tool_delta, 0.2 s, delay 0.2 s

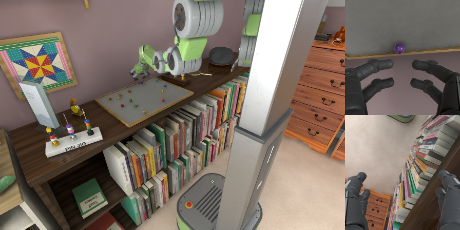R 470 464 1227, 0 100 0, -93 0 37, 126, tips 18 -74 147, 18 74 147, -18 74 147, -18 -74 147. L -248 492 1230, -34 80 50, -83 0 -56, 29, tips 18 22 131, 18 -23 131, -18 -22 131, -18 22 131. Base. Camera 549, -2 55 83, 100 3 0

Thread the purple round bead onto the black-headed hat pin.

R500500500 L495491508500499500501t500499500i500500500m500500500r500500500
